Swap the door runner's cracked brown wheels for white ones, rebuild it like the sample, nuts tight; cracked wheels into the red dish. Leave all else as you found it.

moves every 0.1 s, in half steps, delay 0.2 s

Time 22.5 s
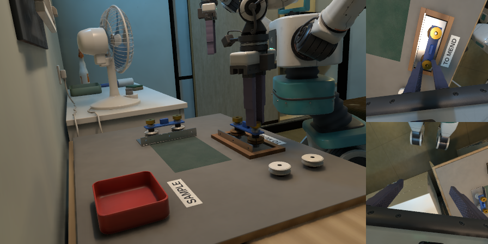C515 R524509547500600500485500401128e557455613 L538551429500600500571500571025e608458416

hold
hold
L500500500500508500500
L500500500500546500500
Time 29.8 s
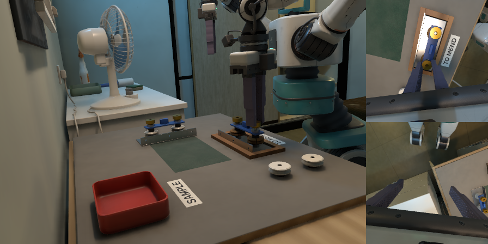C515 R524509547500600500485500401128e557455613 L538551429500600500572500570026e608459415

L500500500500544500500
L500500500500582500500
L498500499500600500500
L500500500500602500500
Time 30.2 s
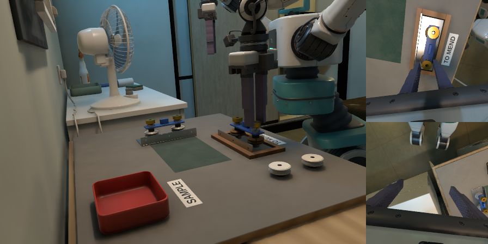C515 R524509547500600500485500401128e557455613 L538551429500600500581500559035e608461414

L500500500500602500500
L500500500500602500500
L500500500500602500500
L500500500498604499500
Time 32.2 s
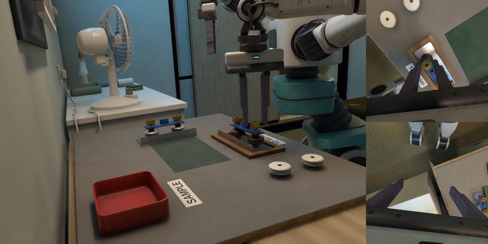C515 R524509547500600500485500401128e557455613 L538551429500600500401500514035e608486403

L500500500500560500500
hold
L500500500500502500500
hold
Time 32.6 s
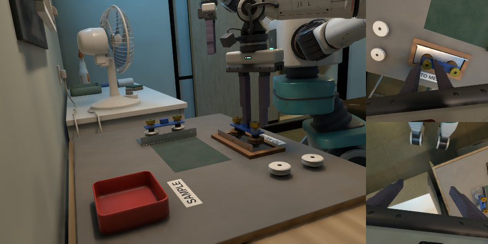C515 R524509547500600500485500401128e557454613 L538551429500600500429500571035e608489402

L500500500500500500465
hold
hold
hold
hold
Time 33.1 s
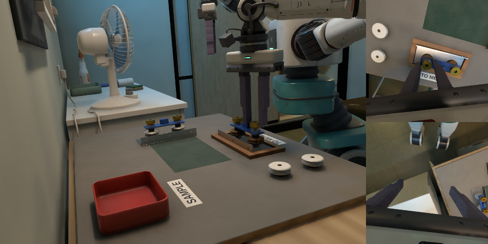C515 R524509547500600500485500401128e557454613 L538551429500600500430500572025e608489402

hold
L500500500500492500500
L500500500500454500500
L500500500500414500500
L500500500500396500500
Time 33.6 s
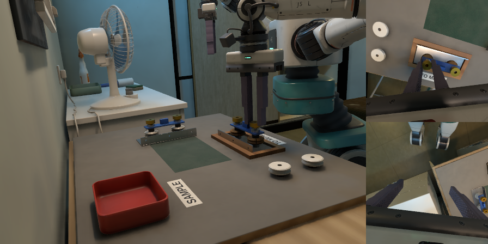C515 R524509547500600500485500401128e557454613 L538551429500600500425500566025e608489402

L500500500500392500500e503490502
L500500500500392500500
L500500500500392500500
L500500500500392500500
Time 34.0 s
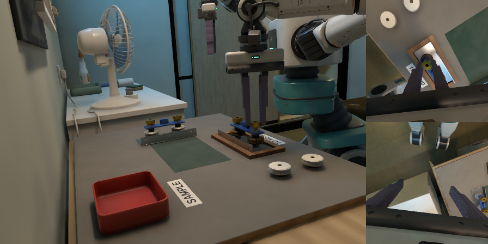C515 R524509547500600500485500401128e557454613 L538551429500600500400500494025e608486403

L500500500500392500500
L500500500500390500500e502488504
L500500500500390500500
L500500500500392500500
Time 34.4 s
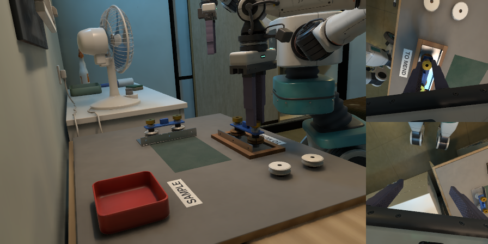C515 R524509547500600500485500401128e557454613 L538551429500600500436500423025e609482404

L500500500500392500500
L500500500500392500500
L500500500500392500500
L500500500500392500500
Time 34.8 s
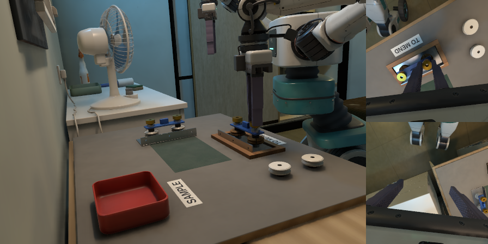C515 R524509547500600500485500401128e557454613 L538551429500600500514500401025e609479405

L500500500500392500500
L500500500500392500500e500478510
L500500500500392500500
L500500500500392500500
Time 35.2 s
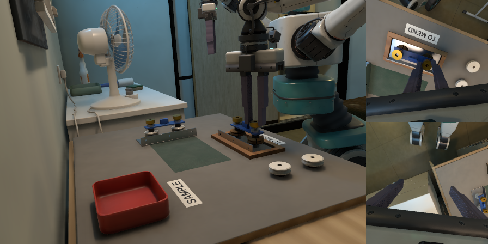C515 R524509547500600500485500401128e557454613 L538551429500600500582500443025e610473408

L500500500500392500500
L500500500500392500500
L498498499500400500500
L498490499500438500500
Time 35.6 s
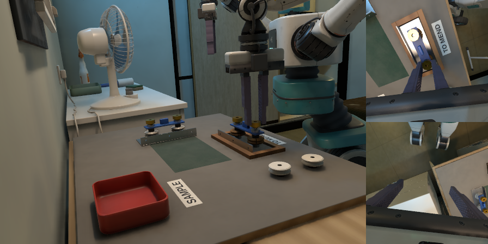C515 R524509547500600500485500401128e557454613 L538551429500600500598500522025e609466411

L500482500500478500500
hold
L500496500
hold
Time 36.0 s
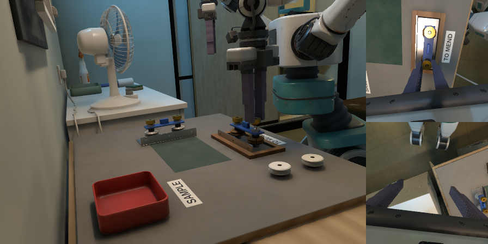C515 R524509547500600500485500401128e557454613 L538548429500600500582500557025e609461414

hold
L494492495500522500500
L484486491500548500500
L475490487500574500500
L469498485500592500500
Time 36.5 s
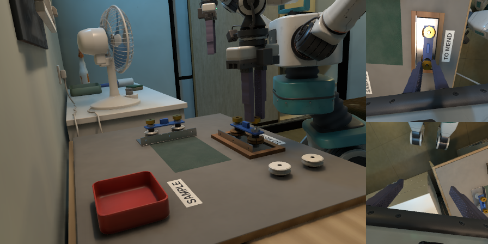C515 R524509547500600500485500401128e557454613 L538548429500600500586500551025e609462414

L467500484500598500500
L467500484500600500500
L467500481499602502500
L467500481499602502500
